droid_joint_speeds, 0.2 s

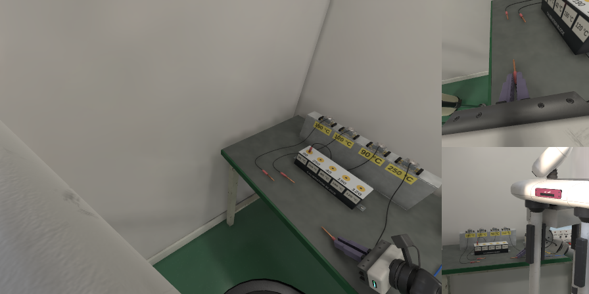R joints 112 59 -91 121 109 -75 119, 589 -128 22, 35 74 -57, 91 -41 3, 7. Torso joints 582. Base. Camera 239 46 578, 60 41 -69, 56 -83 0

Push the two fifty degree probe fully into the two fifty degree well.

[-0.37, 0.35, 0.35, 0.05, 0.08, -0.09, 0.00, 1.00, -0.001, 0.000, 0.000, 0.00]
